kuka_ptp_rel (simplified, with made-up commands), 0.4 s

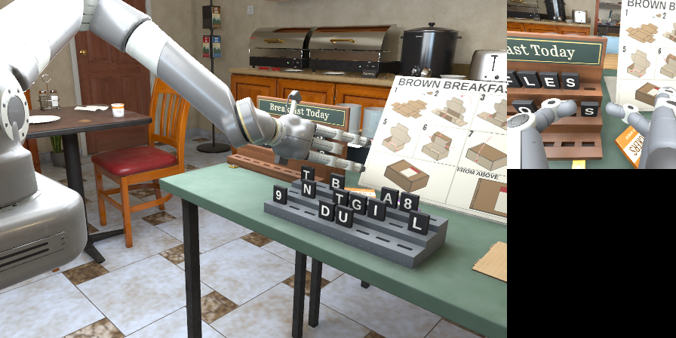R joints -46 62 -60 118 157 57 -50, 784 -52 98, 94 -11 -32, -11 -99 1, 46, tips 0 -36 158, 30 117 164, 0 33 160, -30 122 160. Torso joints 652. Base. Camera -73 -571 340, 72 63 -29, 66 -75 1

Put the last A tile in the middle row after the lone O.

PTP_REL {A1 -1.59, A2 -10.85, A3 -1.81, A4 1.66, A5 -4.82, A6 -16.99, A7 7.95}
GRIP(46.5)
SET_index({index_x 0.0, index_y 0.5, index_z 0.4})
SET_ring({ring_x 0.0, ring_y 1.2, ring_z -1.4})
